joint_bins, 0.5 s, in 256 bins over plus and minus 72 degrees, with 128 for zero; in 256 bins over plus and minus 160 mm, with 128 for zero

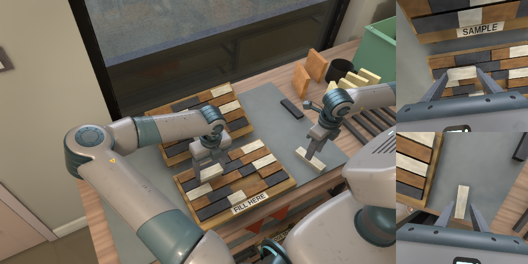R joints 80 67 -88 140 -98 88 61, 397 -312 65, 0 0 -100, 21 -98 0, 48. L joints 101 26 -108 118 92 -73 -90, 498 72 86, 0 0 -100, -1 -100 0, 88. Torso joints 639. Base. Camera 13 346 957, 58 -28 -77, -45 -89 -2

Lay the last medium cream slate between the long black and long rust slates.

126 128 127 128 126 127 128 95 127 128 127 128 126 129 128 155 128 128 128 128
